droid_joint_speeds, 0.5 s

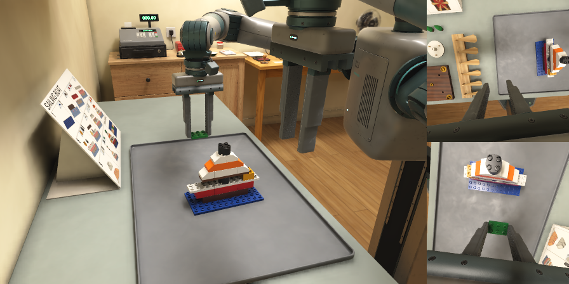R joints 102 18 -92 101 -80 89 -28, 559 -10 947, 1 0 -100, 93 36 1, 47. L joints 132 69 -96 130 124 -105 87, 373 350 1093, 0 0 -100, 37 -93 0, 43. Torso joints 608. Camera 487 804 1295, 3 -91 -42, -100 -4 0

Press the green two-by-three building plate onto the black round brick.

[0.12, -0.40, 0.11, -0.12, 0.15, 0.05, 0.29, 0.71, 0.00, 0.00, 0.00, 0.00, 0.00, 0.00, 0.00, 0.67, 0.000]
